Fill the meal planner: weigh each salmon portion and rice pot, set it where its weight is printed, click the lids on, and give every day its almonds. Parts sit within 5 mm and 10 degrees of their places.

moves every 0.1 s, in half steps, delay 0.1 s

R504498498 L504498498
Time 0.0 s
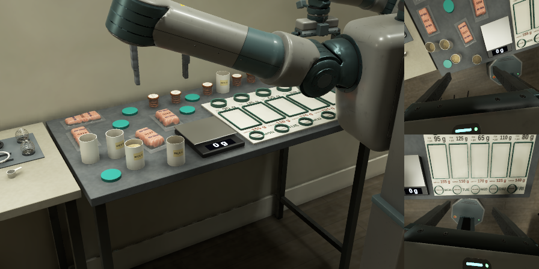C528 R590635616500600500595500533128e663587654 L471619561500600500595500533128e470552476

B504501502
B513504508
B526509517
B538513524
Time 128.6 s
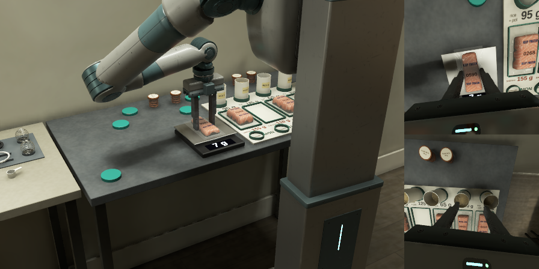C528 R594657707500600500592500540075e663556670 L501678605500600500587500549049e432617556

L531464519
L557462537
L580464553e553490608
L595468566500502500500e566482624
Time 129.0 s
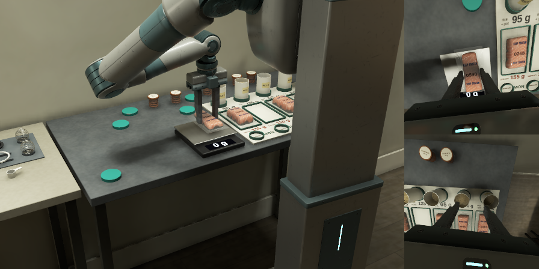C528 R594657706500600500592500540075e663556670 L506672609500600500587500549049e437616567

L602472572e570464635
L604478573e579472622
L606482572e590482608
L606486572e598492591
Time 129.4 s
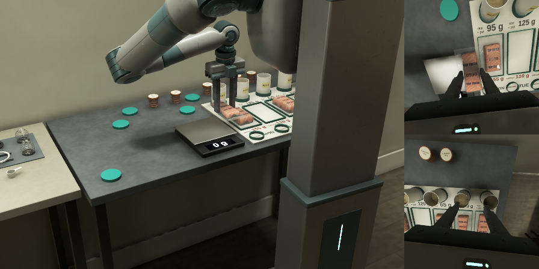C528 R594657707500600500592500540075e663556670 L523668622499600500588501548049e449612588

L607490574e603496580
L607496574e606496572
L606506572502502499500e607498565
L601516570e605500555
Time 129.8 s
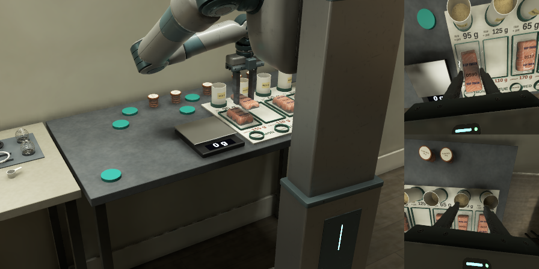C528 R594657707500600500592500540075e663556670 L538667633500600499588501548049e462612598

L591528563e597502543
L568536548e574504525
L542538529
L519528513
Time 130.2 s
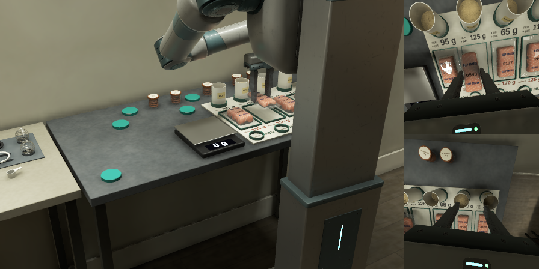C528 R594657707500600500592500540075e663556670 L554672644499600499588501547049e479612606

hold
hold
hold
hold
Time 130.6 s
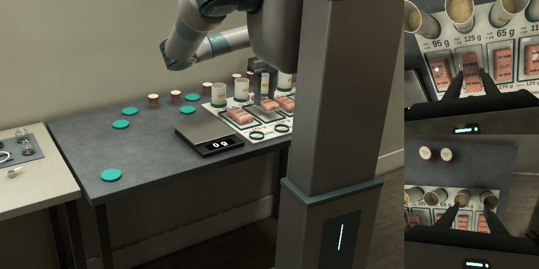C528 R594657707500600500592500540075e663556670 L556675646500600500588500547049e481613606

L499510498
L499524498500498500500
L498536496
L498540496
